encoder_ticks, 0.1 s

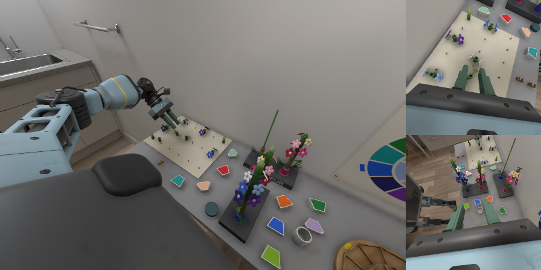R joints 114 43 -60 105 -62 80 -31, 463 -91 329, -8 67 -73, 99 12 0, 42. L joints 88 74 -72 58 -47 79 -97, 496 551 72, 24 -64 -73, -94 -34 0, 25. Torso joints 398. Base. Head 44 42. Camera 177 58 522, 53 52 -67, 70 -71 0
3343,2535,1360,3242,1339,2963,1699,42,3047,2896,1229,2706,1518,2946,939,25,398,0,0,2048,2553,2528

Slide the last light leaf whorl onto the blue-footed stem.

3343,2535,1360,3241,1339,2963,1698,42,3037,2888,1228,2695,1521,2941,928,25,398,0,0,2048,2553,2528
